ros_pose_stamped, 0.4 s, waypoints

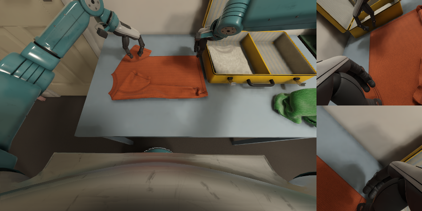R 647 -188 43, 0 0 -100, 100 4 0, 20, tips 15 29 124, 21 64 125, 4 64 125. L 623 115 47, -11 -1 -99, -47 88 4, 25, tips 15 -27 124, 21 -67 125, 4 -67 125. Base. Head 1 66. Camera 195 1 409, 41 0 -91, 1 -100 0
right_pose: {position: {x: 0.6469, y: -0.1876, z: 0.0435}, orientation: {x: -0.693, y: -0.721, z: 0.000, w: 0.001}}
right_gripper: {position: 0.0205}
right_thumb: {thumb_x: 0.0154, thumb_y: 0.0289, thumb_z: 0.1241}
right_index: {index_x: 0.0211, index_y: 0.0643, index_z: 0.1250}
right_middle: {middle_x: 0.0042, middle_y: 0.0645, middle_z: 0.1250}
left_pose: {position: {x: 0.6233, y: 0.1150, z: 0.0469}, orientation: {x: 0.241, y: -0.969, z: -0.007, w: 0.057}}
left_gripper: {position: 0.0249}
left_thumb: {thumb_x: 0.0152, thumb_y: -0.0269, thumb_z: 0.1242}
left_index: {index_x: 0.0211, index_y: -0.0665, index_z: 0.1251}
left_middle: {middle_x: 0.0044, middle_y: -0.0672, middle_z: 0.1252}
base: {forward: 0.0000, left: 0.0000, turn_left: 0.000}
head: {pan: 0.011, tilt: 1.151}

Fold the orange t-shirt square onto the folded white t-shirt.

right_pose: {position: {x: 0.6470, y: -0.1892, z: 0.0259}, orientation: {x: -0.694, y: -0.720, z: 0.000, w: 0.002}}
right_gripper: {position: 0.0203}
right_thumb: {thumb_x: 0.0155, thumb_y: 0.0288, thumb_z: 0.1240}
right_index: {index_x: 0.0211, index_y: 0.0638, index_z: 0.1250}
right_middle: {middle_x: 0.0041, middle_y: 0.0646, middle_z: 0.1250}
left_pose: {position: {x: 0.7110, y: 0.1262, z: 0.0325}, orientation: {x: 0.437, y: -0.899, z: -0.001, w: 0.004}}
left_gripper: {position: 0.0254}
left_thumb: {thumb_x: 0.0154, thumb_y: -0.0264, thumb_z: 0.1242}
left_index: {index_x: 0.0211, index_y: -0.0668, index_z: 0.1250}
left_middle: {middle_x: 0.0045, middle_y: -0.0671, middle_z: 0.1252}
base: {forward: 0.0000, left: -0.0002, turn_left: 0.000}
